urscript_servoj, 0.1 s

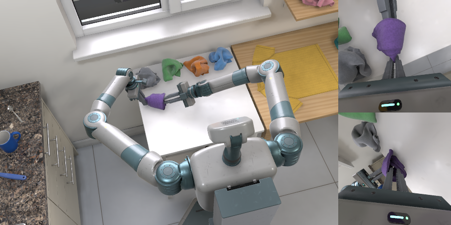R joints 84 18 -114 92 -152 3 -174, 652 168 824, 24 85 -46, -72 -16 -68, 12. L joints 85 41 -96 76 103 -75 106, 687 270 802, -7 -26 -96, -96 28 0, 7. Torso joints 636. Base. Camera -485 254 2536, 52 -5 -85, -22 -97 -8
servoj([1.4652, 0.3058, -1.9880, 1.5971, -2.6545, 0.0555, -3.0336]) # right
rq_move(231) # right
servoj([1.4780, 0.7233, -1.6768, 1.3304, 1.8022, -1.3063, 1.8454]) # left
rq_move(242) # left
set_torso([0.636])
set_base([0.000, 0.000, 0.0000])

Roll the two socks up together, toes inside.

servoj([1.4628, 0.3423, -1.9893, 1.6289, -2.6705, 0.0540, -3.0349]) # right
servoj([1.4960, 0.7169, -1.6989, 1.3614, 1.7555, -1.3065, 1.8935]) # left
rq_move(244) # left
set_base([0.000, 0.000, 0.0002])
